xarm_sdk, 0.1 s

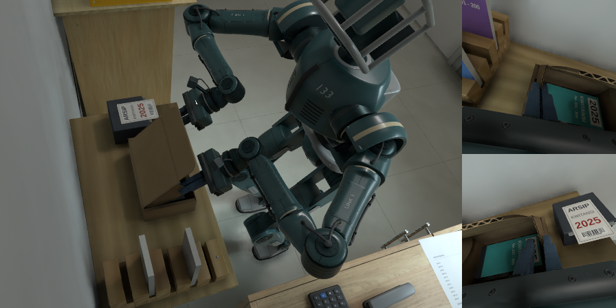R 485 -70 136, 83 -1 -55, -3 -100 -4, 16. L 498 137 133, 83 1 -56, 4 -100 4, 2. Base. Camera 667 561 1036, -30 -46 -84, -93 32 16
right.set_servo_cartesian([485.3, -70.2, 135.6, -176.1, -56.2, -5.3])
right.set_gripper_position(126)
left.set_servo_cartesian([497.7, 136.8, 132.5, 175.7, -56.0, 5.8])
left.set_gripper_position(14)
base.move(0.0, 0.0, 0.0)

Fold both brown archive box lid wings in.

right.set_servo_cartesian([462.8, -75.0, 152.5, -171.7, -53.4, -8.3])
right.set_gripper_position(266)
left.set_servo_cartesian([498.0, 136.5, 132.6, 176.2, -56.0, 5.4])
left.set_gripper_position(0)
